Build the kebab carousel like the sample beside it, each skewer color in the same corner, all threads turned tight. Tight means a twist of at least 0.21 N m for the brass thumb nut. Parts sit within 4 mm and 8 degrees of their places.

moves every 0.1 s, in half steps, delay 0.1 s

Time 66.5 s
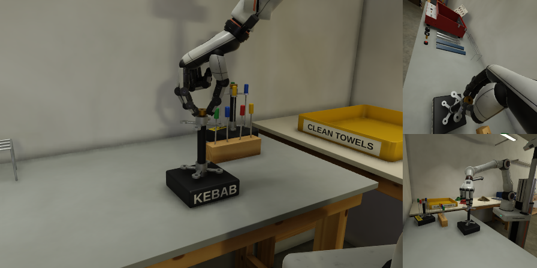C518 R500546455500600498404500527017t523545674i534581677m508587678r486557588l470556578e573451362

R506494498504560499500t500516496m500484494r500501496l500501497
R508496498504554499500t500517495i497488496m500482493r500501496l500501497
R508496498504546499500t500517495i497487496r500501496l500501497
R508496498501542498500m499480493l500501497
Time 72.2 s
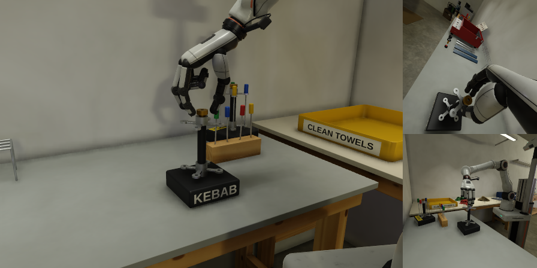C518 R501545456500600502406500466036t522538676i534595678m509595678r486557594l470555585e567460379

R502500499495410497500
R502500499498424499500
R499500498498460499500
hold
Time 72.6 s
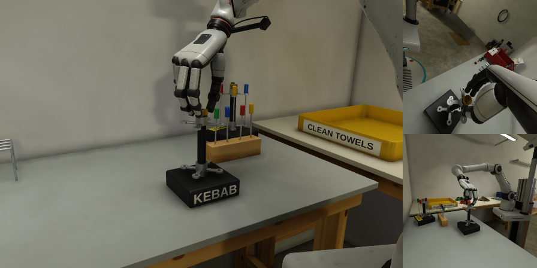C518 R501545456499600501441500419036t521538676i534595678m509595678r486557594l470555585e559470392

hold
hold
hold
Rm500498500
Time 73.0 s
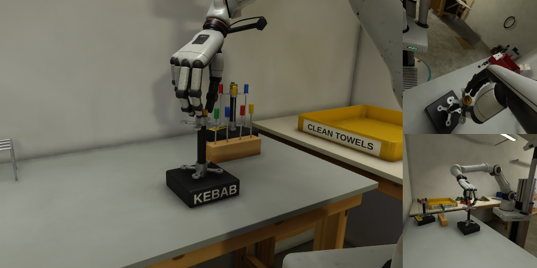C518 R501545456500600500442500418036t521538676i534595678m509595678r486557594l470555585e559471393

Rt500504500i500496500m500494500
R504496499
R504496499500498500500t500504500i500496500m500494500
Rt500504500i500496500m500494500
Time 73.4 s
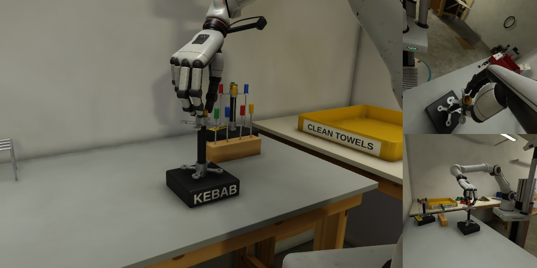C518 R501545456500600500443500418027t522542676i534592678m509589678r486557594l470555585e559471393

R501498498500500500500i500496500m500494500
Rt500499500i500496500m500500499
Ri500496500
Ri500496500
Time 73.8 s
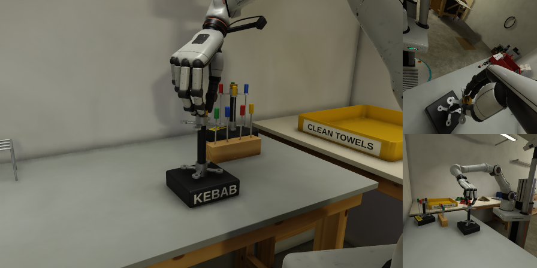C518 R501545456500600500443500418025t522541677i534587678m509588678r486557594l470555585e558471393

Ri500495500
Rt500507498i499498499m499497499r500500499l500500499
Rt501514497i498495498m499494498r500500496l500500496
Rt501513497l501501496
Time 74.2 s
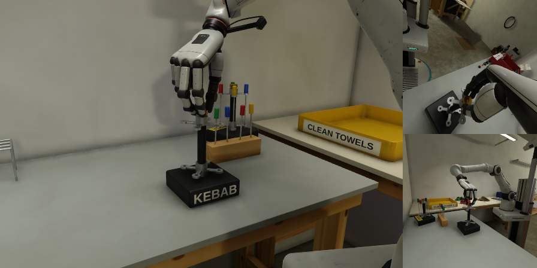C518 R501545456500600500443500418021t521543676i534585678m509587677r486557593l470555583e558471393

Rt501513497i499494498m500494498r500500496l501501496
Rt501515496i499492497m500493497r500500496l501501496
Rr500500496
Rt501517495m500492497r500501496l500501497
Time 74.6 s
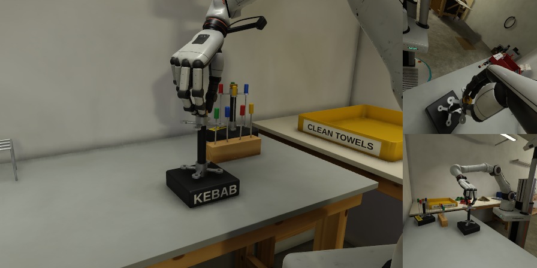C518 R501545456500600500443500418020t521544676i534585677m509586677r486557587l470557578e558471393

Rr500501496l500501497
R501498498r499501496l500501497
R501498498500526500500
R501498498500560500500t501516496r499501497l500501497
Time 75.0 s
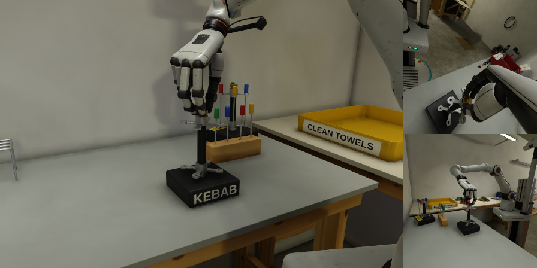C518 R501545456501600500437500422020t522544676i534585677m509586677r486558582l470558575e560470391

R503498497501580502500t501519495i498491498m499492497r500502498
R503498497501590502500t502521494i498490497m499490496r500502498l500501498
R503498497502594501500t502524493i498489497m499489496r500502499
R503498497502588501500i498489496r499502499
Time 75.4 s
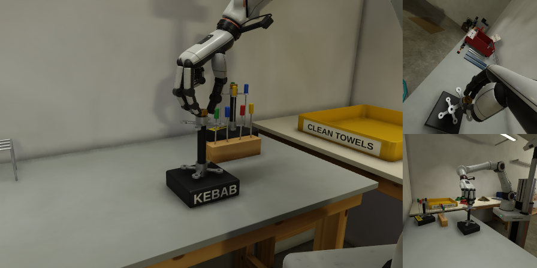C518 R501545456501600499403501476019t521544676i534584678m508586677r486560580l469559572e568458376

R503498497504584501500
R503498497504578501500
R503498497504570501500
R503498497504558501500
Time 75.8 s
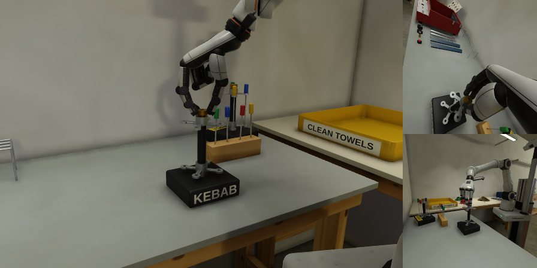C518 R501545456500600499406501534019t521545676i534584678m508586678r485561580l469559572e574451360

R505498496502552499500
R505500496502550499500
R503500497502548499500
R503498497501542498500
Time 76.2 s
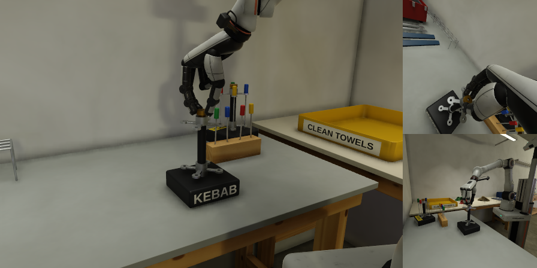C518 R501545456499600499425500567019t521546676i534585678m508587678r485561580l469559572e576449352

R505500496501540498500t501521493m500487494
R505500496501540498500
R505498496501540498500
R505498496501542498500
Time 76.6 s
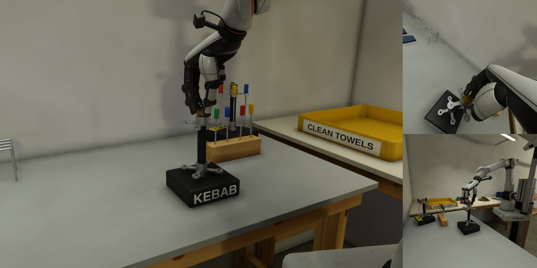C518 R500545456499600500449500586019t521546676i534585678m508587678r485561580l469559572e577448348

R505500496501544498500
R505498496499544498500
R505498496499544498500
R505498496499544498500
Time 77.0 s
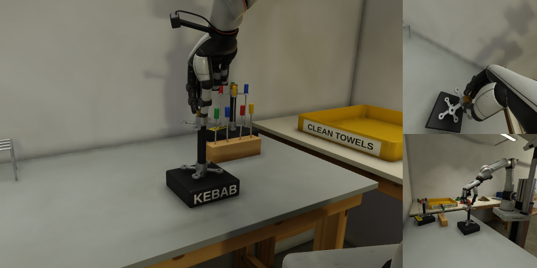C518 R500545456499600500479500598019t522546676i534585678m508587678r485561580l469559572e575448348

R505498496499556498500
R505498496499576496500
R503498497501578496500
R503498497501548498500
